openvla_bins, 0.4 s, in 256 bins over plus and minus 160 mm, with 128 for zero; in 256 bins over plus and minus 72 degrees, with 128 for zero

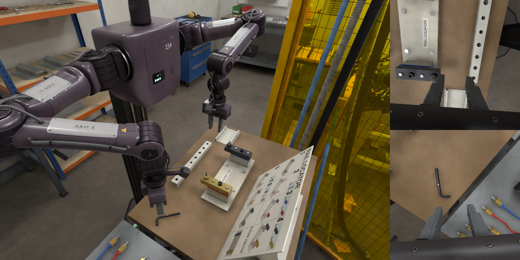R -113 241 694, 0 79 61, 20 60 -77, 40. L 89 -10 940, 0 79 61, -85 -32 42, 34. Base. Camera 772, 0 -79 -61

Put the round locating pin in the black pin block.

done
